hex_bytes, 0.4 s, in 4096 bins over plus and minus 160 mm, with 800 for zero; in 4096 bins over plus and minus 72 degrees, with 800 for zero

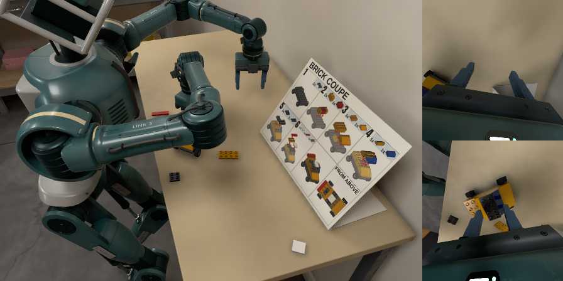R -61 699 842, 0 100 3, 59 -3 80, 46. L 133 688 1018, 1 100 1, 100 -1 2, 78. Base. Camera 1661, -1 69 73, 100 1 0

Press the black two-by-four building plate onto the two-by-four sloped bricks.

8028087A28007E3BE79558008008008008008004AE800800800
